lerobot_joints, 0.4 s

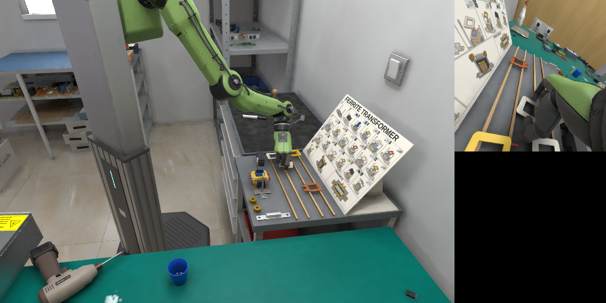R joints 10 29 51 -88 137, 300 -514 855, 3 -8 -100, -85 -53 2, 23, tips 17 20 107, 17 73 108, 6 44 66, -10 39 61. Torso joints 934. Base. Camera -553 -937 1519, 64 55 -54, 65 -76 -1
{"j1.pos": 9.5, "j2.pos": 28.8, "j3.pos": 50.6, "j4.pos": -88.3, "j5.pos": 137.1, "grip.pos": 24, "thumb_x.pos": 16.7, "thumb_y.pos": 19.8, "thumb_z.pos": 106.8, "index_x.pos": 16.5, "index_y.pos": 72.6, "index_z.pos": 107.8, "middle_x.pos": 6.3, "middle_y.pos": 43.6, "middle_z.pos": 66.5, "ring_x.pos": -9.7, "ring_y.pos": 38.8, "ring_z.pos": 61.2, "t1.pos": 933.9, "forward.pos": 0.0, "left.pos": 0.0, "turn_left.pos": 0.0}

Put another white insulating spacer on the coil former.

{"j1.pos": 1.6, "j2.pos": 30.6, "j3.pos": 65.1, "j4.pos": -93.4, "j5.pos": 135.2, "grip.pos": 9, "thumb_x.pos": 16.5, "thumb_y.pos": 24.1, "thumb_z.pos": 105.7, "index_x.pos": 17.6, "index_y.pos": 68.7, "index_z.pos": 106.3, "middle_x.pos": 6.2, "middle_y.pos": 43.6, "middle_z.pos": 66.4, "ring_x.pos": -9.7, "ring_y.pos": 39.2, "ring_z.pos": 60.9, "t1.pos": 933.9, "forward.pos": 0.0, "left.pos": 0.0, "turn_left.pos": 0.0}
